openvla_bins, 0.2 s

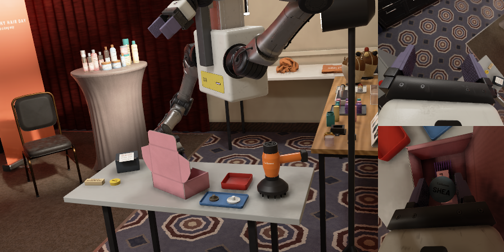R -39 178 1931, 51 83 -24, -73 27 -63, 52. L -82 -274 1222, -69 72 -13, -39 -22 89, 94. Base. Camera 830, -11 -95 -28

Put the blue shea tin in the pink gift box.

130 145 133 128 128 128 136 128 128 128 128 128 128 255 128 128 128
